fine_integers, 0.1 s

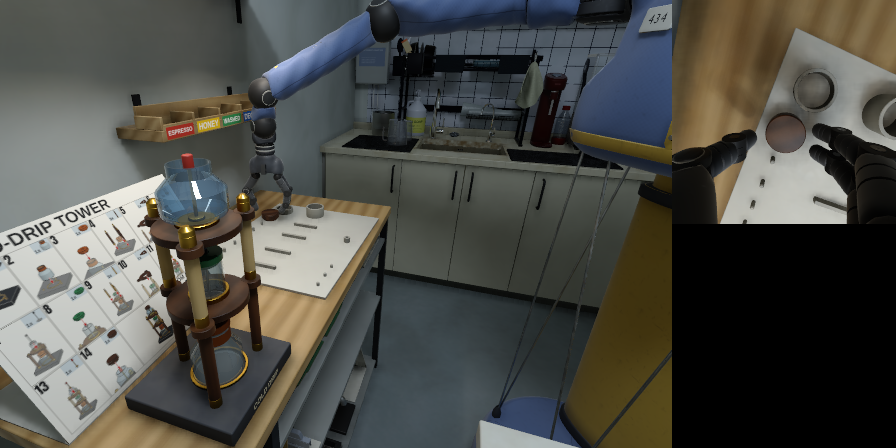R 832 -636 56, 0 0 -100, -97 25 0, 70, tips 0 -47 177, 15 46 179, -15 45 179. Base. Camera 873 518 492, -21 -89 -40, -97 23 1
83156,-63616,5597,19250,-24807,73,7033,0,-4709,17675,1517,4602,17852,-1517,4546,17858,0,0,0

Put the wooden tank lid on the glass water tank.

83119,-63707,3779,19258,-24826,105,6089,0,-4198,17675,1517,4088,17852,-1517,3982,17858,2,1,-1
